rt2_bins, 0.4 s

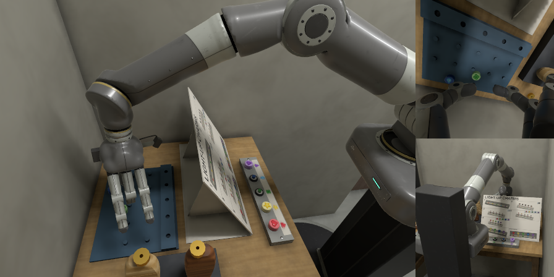R 782 80 935, 4 14 -99, -50 86 11, 31, tips 0 -28 158, 30 124 157, 0 26 160, -30 124 157. Base. Camera 559 452 1451, 2 -77 -64, -100 -6 4

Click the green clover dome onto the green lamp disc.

0 151 128 94 130 127 138 204 128 128 128 128 128 128 128 128 128 128 128 128 128 128 128
